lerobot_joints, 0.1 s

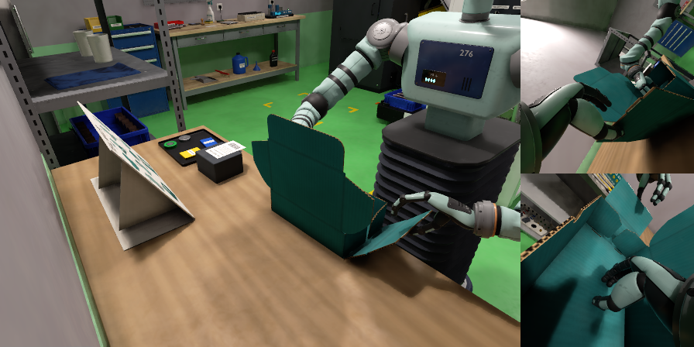R joints 49 26 -37 77 93 -81 -20, 522 -56 815, 0 0 -100, 19 98 0, 29, tips 13 20 105, 18 61 106, 4 61 105. L joints 19 33 -2 99 118 -65 -50, 507 180 928, 39 -58 -72, -26 68 -69, 41, tips 12 -13 105, 17 -66 105, 3 -67 105. Torso joints 251. Base. Camera 1024 427 1355, -48 -71 -52, -81 58 -4
{"right_j1.pos": 48.7, "right_j2.pos": 26.1, "right_j3.pos": -36.8, "right_j4.pos": 76.7, "right_j5.pos": 92.7, "right_j6.pos": -80.6, "right_j7.pos": -20.4, "right_grip.pos": 36, "right_thumb_x.pos": 12.8, "right_thumb_y.pos": 19.7, "right_thumb_z.pos": 104.6, "right_index_x.pos": 17.9, "right_index_y.pos": 61.1, "right_index_z.pos": 105.5, "right_middle_x.pos": 3.5, "right_middle_y.pos": 61.3, "right_middle_z.pos": 105.4, "left_j1.pos": 19.2, "left_j2.pos": 32.7, "left_j3.pos": -1.8, "left_j4.pos": 98.5, "left_j5.pos": 117.6, "left_j6.pos": -65.5, "left_j7.pos": -49.8, "left_grip.pos": 51, "left_thumb_x.pos": 12.4, "left_thumb_y.pos": -12.7, "left_thumb_z.pos": 105.1, "left_index_x.pos": 17.4, "left_index_y.pos": -66.3, "left_index_z.pos": 105.1, "left_middle_x.pos": 3.4, "left_middle_y.pos": -66.7, "left_middle_z.pos": 105.3, "t1.pos": 251.5, "forward.pos": 0.0, "left.pos": 0.0, "turn_left.pos": 0.0}

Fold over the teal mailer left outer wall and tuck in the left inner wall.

{"right_j1.pos": 48.2, "right_j2.pos": 25.8, "right_j3.pos": -36.8, "right_j4.pos": 75.9, "right_j5.pos": 92.3, "right_j6.pos": -80.1, "right_j7.pos": -21.6, "right_grip.pos": 49, "right_thumb_x.pos": 12.0, "right_thumb_y.pos": 12.6, "right_thumb_z.pos": 105.7, "right_index_x.pos": 18.1, "right_index_y.pos": 66.0, "right_index_z.pos": 106.4, "right_middle_x.pos": 3.3, "right_middle_y.pos": 62.1, "right_middle_z.pos": 106.0, "left_j1.pos": 17.9, "left_j2.pos": 34.5, "left_j3.pos": 1.2, "left_j4.pos": 91.6, "left_j5.pos": 126.7, "left_j6.pos": -71.6, "left_j7.pos": -55.3, "left_grip.pos": 51, "left_thumb_x.pos": 12.4, "left_thumb_y.pos": -12.7, "left_thumb_z.pos": 104.1, "left_index_x.pos": 17.3, "left_index_y.pos": -65.9, "left_index_z.pos": 105.1, "left_middle_x.pos": 3.4, "left_middle_y.pos": -66.3, "left_middle_z.pos": 105.2, "t1.pos": 251.0, "forward.pos": 0.0, "left.pos": 0.0, "turn_left.pos": 0.0}
